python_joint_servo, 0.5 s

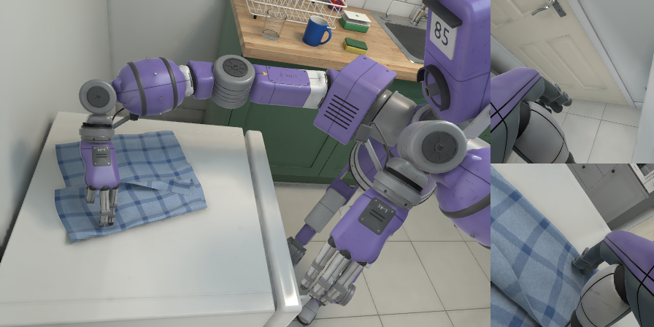R joints -56 128 80 29 137 -75 -98, 622 -477 865, 18 -9 -98, 45 89 0, 96, tips 15 -12 122, 24 106 124, 7 106 126, -10 40 66. L joints 143 17 -80 97 -106 96 -102, 531 -34 1069, 0 0 -100, -100 0 0, 96, tips 15 12 123, 21 -106 124, 4 -106 125, -13 -107 122. Torso joints 319. Camera 872 -67 1510, -64 -29 -71, -59 77 23
right.servo_j([-0.985, 2.240, 1.390, 0.499, 2.395, -1.304, -1.705])
right.gripper.move(0.096)
right.move_thumb(0.015, -0.012, 0.122)
right.move_index(0.024, 0.106, 0.124)
right.move_middle(0.007, 0.106, 0.126)
right.move_ring(-0.010, 0.040, 0.066)
left.servo_j([2.501, 0.295, -1.400, 1.697, -1.848, 1.684, -1.780])
left.gripper.move(0.096)
left.move_thumb(0.015, 0.012, 0.123)
left.move_index(0.021, -0.106, 0.124)
left.move_middle(0.004, -0.106, 0.125)
left.move_ring(-0.013, -0.107, 0.122)
torso.move(0.319)

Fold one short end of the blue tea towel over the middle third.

right.servo_j([-0.888, 2.185, 1.366, 0.615, 2.349, -1.314, -1.613])
right.gripper.move(0.073)
right.move_thumb(0.015, 0.003, 0.125)
right.move_index(0.023, 0.089, 0.125)
right.move_middle(0.007, 0.089, 0.125)
